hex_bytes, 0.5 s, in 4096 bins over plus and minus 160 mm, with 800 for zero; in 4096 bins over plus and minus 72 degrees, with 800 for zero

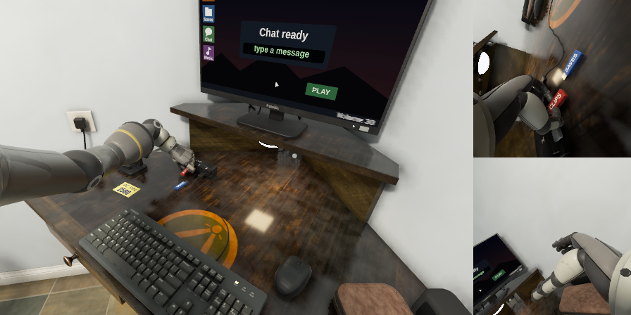R 139 166 1, 7 5 100, 97 -22 -6, 81, tips 13 -10 103, 18 89 104, 3 90 105, -11 90 102, -24 88 86. L -156 487 723, 21 90 37, -87 -1 50, 7, tips 16 -25 91, 16 -51 92, 5 -38 53, -8 -35 47, -18 -35 43. Camera 1265, 3 50 86, 100 -6 0

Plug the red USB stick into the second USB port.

8008008018008008000008008008008008008008008008008008008008008008007E58207E781884F83AFFF800800800800800800800800800800800800800800800
